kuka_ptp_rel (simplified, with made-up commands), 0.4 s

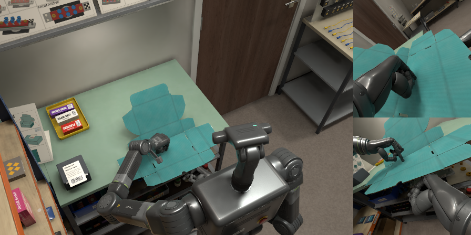R joints -24 5 -17 107 51 -20 17, 325 0 808, 24 88 -41, 97 -26 0, 0, tips 21 44 80, 17 47 124, 6 44 74, -10 40 66, -22 39 60. L joints 48 32 -63 87 83 -43 -37, 481 26 875, 8 -24 -97, -31 91 -26, 0, tips 21 -44 80, 17 -46 124, 6 -43 74, -10 -40 66, -22 -39 60. Torso joints 359. Base. Camera -395 459 2360, 54 -30 -78, -47 -88 2

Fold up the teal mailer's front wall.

R: PTP_REL {A1 0.81, A2 5.67, A3 -2.73, A4 11.59, A5 -15.51, A6 -7.07, A7 11.94}
L: PTP_REL {A1 -0.02, A2 0.07, A3 0.00, A4 0.09, A5 -0.01, A6 0.01, A7 0.03}
L: SET_index({index_x -0.1, index_y -2.1, index_z 1.0})
